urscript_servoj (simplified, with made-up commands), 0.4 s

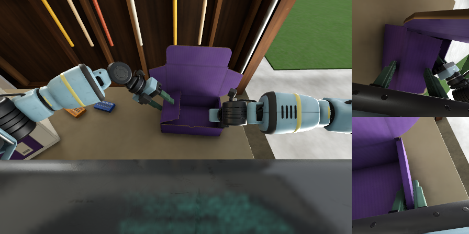R joints 89 43 -103 118 35 -76 91, 470 -191 887, 52 -7 -85, -6 -100 4, 13. L joints 81 36 -77 93 101 -57 41, 484 44 958, -4 -68 -73, -7 -73 68, 61. Torso joints 489. Base. Head 0 56. Camera 121 1 1400, 56 0 -83, 0 -100 0
right: servoj([1.5519, 0.7587, -1.8008, 2.0633, 0.6150, -1.3177, 1.5796])
right: rq_move(226)
left: servoj([1.4129, 0.6197, -1.3478, 1.6188, 1.7678, -0.9976, 0.7150])
left: rq_move(115)
set_torso([0.489])
set_base([0.000, 0.000, 0.0000])
set_head([-0.0013, 0.9766])

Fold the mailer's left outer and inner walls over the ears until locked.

right: servoj([1.5364, 0.7459, -1.8109, 2.0552, 0.5755, -1.3273, 1.6038])
right: rq_move(235)
left: servoj([1.5753, 0.5047, -1.5603, 1.7134, 1.3348, -1.1150, 1.1517])
left: rq_move(116)
set_base([0.000, 0.000, 0.0001])
set_head([-0.0002, 0.9766])
